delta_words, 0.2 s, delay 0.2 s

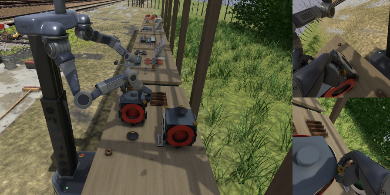R 16 631 1085, 0 100 -1, 86 1 51, 32, tips 15 23 125, 23 70 125, 6 71 125, -10 40 64, -22 40 58. L -136 630 1246, 0 100 0, 16 0 99, 18, tips 16 -31 124, 24 -62 125, 6 -65 125, -10 -43 56, -22 -42 51. Base. Camera 841, 2 48 87, 100 -5 0

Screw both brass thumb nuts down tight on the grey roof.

R right 3 up 1 near 1 tipaway 1 ccw 33 open 1t500500500i500500500m500500500r500500501l501500501 L right 3 near 1 tipaway 0 close 15t498485495i499505499m500508497r500500500l500500500 B500500500
